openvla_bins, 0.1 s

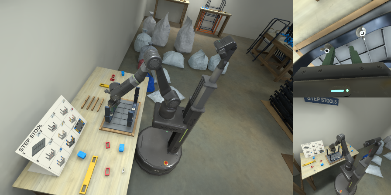R -272 94 1256, -16 71 68, 48 -55 68, 40. Base. Camera 1047, 16 -71 -68

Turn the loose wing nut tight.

129 133 123 129 122 123 92 128 128 128
